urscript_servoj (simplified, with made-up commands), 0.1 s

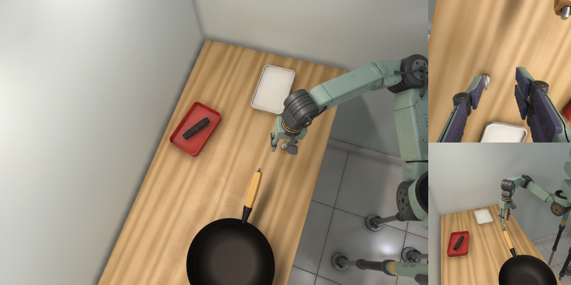R joints 49 103 -67 115 -68 96 -61, 634 110 133, 6 15 -99, 73 67 15, 44. Torso joints 618. Base. Camera 458 408 1117, 33 -14 -93, -71 -68 -15
servoj([0.8573, 1.7966, -1.1634, 2.0035, -1.1936, 1.6698, -1.0729])
rq_move(162)
set_torso([0.618])
set_base([0.000, 0.000, 0.0000])

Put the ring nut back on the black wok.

servoj([0.8558, 1.7953, -1.2545, 1.9884, -1.2328, 1.7159, -1.1198])
set_base([0.000, 0.000, 0.0001])
